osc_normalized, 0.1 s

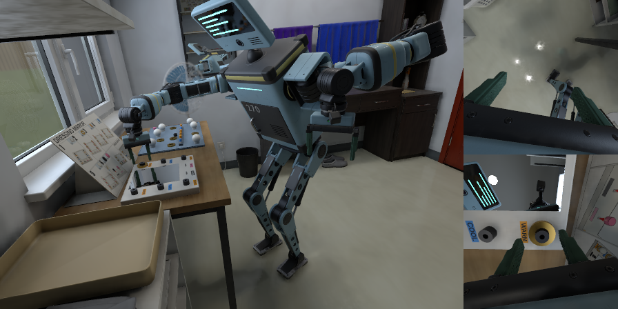R 638 -229 62, 0 0 -100, 99 -14 0, 60. L 237 460 172, -1 1 -100, 41 -91 -1, 110. Base. Camera 840 856 474, -50 -78 -39, -82 57 -9

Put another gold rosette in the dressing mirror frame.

[-0.093, -0.061, 0.035, -0.001, -0.001, -0.050, -0.08, 0.000, 0.000, 0.000, 0.000, 0.000, 0.000, -1.00, 0.000, 0.000, 0.000]
